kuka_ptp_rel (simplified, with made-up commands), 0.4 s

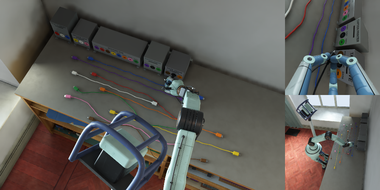R joints -7 48 87 -85 -33 109, 663 220 906, 48 61 -63, 87 -26 41, 5, tips 0 -14 146, 1 1 140, -12 11 147. Torso joints 286. Base. Camera -192 58 2512, 40 15 -90, 36 -93 0

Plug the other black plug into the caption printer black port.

PTP_REL {A1 -7.67, A2 -2.10, A3 5.90, A4 38.22, A5 9.85, A6 -22.52}
GRIP(6.9)
